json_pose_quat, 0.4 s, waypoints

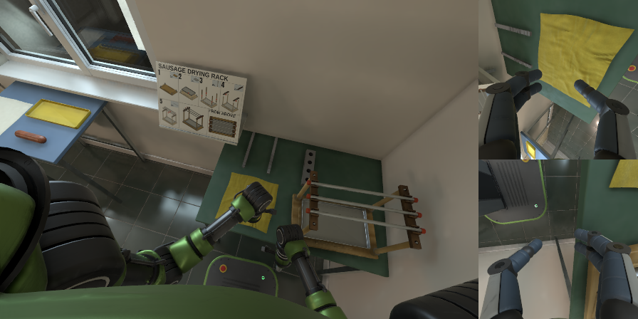R 234 -137 821, 15 -3 -99, 99 -1 15, 50, tips 0 -34 145, 12 33 146, -12 33 147. L 391 15 969, 52 5 -85, -85 0 -52, 50, tips 0 34 145, 12 -33 147, -12 -33 147. Base. Camera 96 13 1825, 49 10 -86, 20 -98 0
{"right": {"position": [0.234, -0.137, 0.821], "rotation": [0.062, 0.710, 0.700, 0.042], "gripper": 0.050, "thumb": [0.000, -0.034, 0.145], "index": [0.012, 0.033, 0.146], "middle": [-0.012, 0.033, 0.147]}, "left": {"position": [0.391, 0.015, 0.969], "rotation": [0.209, -0.684, 0.676, -0.177], "gripper": 0.050, "thumb": [0.000, 0.034, 0.145], "index": [0.012, -0.033, 0.147], "middle": [-0.012, -0.033, 0.147]}, "base": [0.000, 0.000, 0.000]}

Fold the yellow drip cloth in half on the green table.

{"right": {"position": [0.395, -0.075, 0.845], "rotation": [0.073, 0.731, 0.676, 0.056], "middle": [-0.012, 0.033, 0.146]}, "left": {"position": [0.467, 0.138, 0.858], "rotation": [0.068, -0.666, 0.739, -0.076], "index": [0.012, -0.033, 0.146]}}
